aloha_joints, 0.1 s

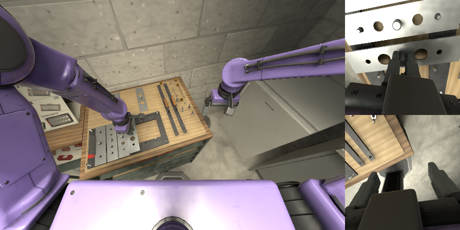R joints 165 16 16 125 -11 -56 45, 406 -195 197, 0 0 -100, 0 -100 0, 94. L joints 150 -5 3 132 15 -21 89, 373 223 60, 0 0 -100, 100 -3 0, 14. Torso joints 789. Base. Head 0 58. Camera 119 0 630, 53 0 -85, 0 -100 0
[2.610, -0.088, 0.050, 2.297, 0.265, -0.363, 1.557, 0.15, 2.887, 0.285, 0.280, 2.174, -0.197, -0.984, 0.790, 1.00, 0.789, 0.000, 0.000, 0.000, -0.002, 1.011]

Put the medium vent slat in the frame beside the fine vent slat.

[2.580, -0.087, 0.050, 2.289, 0.256, -0.336, 1.543, 0.00, 2.889, 0.286, 0.279, 2.176, -0.198, -0.983, 0.790, 1.00, 0.789, 0.000, 0.000, 0.000, -0.003, 1.011]
